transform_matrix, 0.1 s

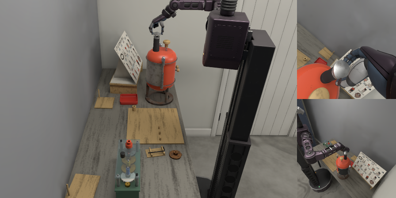R 422 -422 486, 4 1 -100, 97 23 4, 47, tips 12 5 105, 20 65 105, 5 64 105, -9 36 47, -18 35 42. Base. Camera 155 1167 983, 16 -84 -52, -98 -20 3
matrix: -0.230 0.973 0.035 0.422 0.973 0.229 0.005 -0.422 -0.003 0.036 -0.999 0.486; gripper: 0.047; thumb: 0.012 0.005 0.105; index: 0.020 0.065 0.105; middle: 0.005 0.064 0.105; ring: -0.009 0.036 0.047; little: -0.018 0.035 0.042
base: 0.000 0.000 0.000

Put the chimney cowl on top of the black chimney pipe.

matrix: -0.231 0.973 0.009 0.424 0.973 0.231 0.001 -0.421 -0.001 0.009 -1.000 0.482; gripper: 0.032; thumb: 0.013 0.026 0.103; index: 0.019 0.055 0.104; middle: 0.005 0.054 0.102; ring: -0.009 0.036 0.046
